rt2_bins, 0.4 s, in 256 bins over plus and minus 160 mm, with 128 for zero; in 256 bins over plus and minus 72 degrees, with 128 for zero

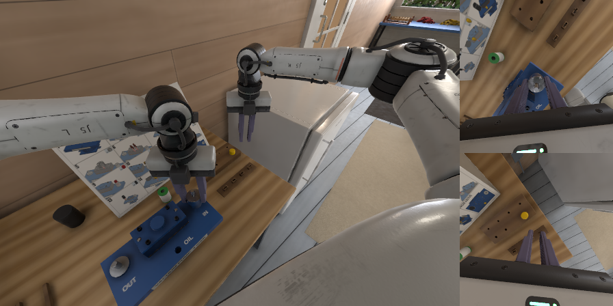R 537 -279 918, 0 0 -100, -40 -92 0, 17. L 386 -43 915, -1 1 -100, -41 -91 0, 39. Base. Camera 143 -34 1312, 63 -29 -72, -42 -91 0

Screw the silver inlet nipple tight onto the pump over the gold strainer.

0 128 128 128 128 128 128 221 128 128 128 128 128 64 197 128 128 128
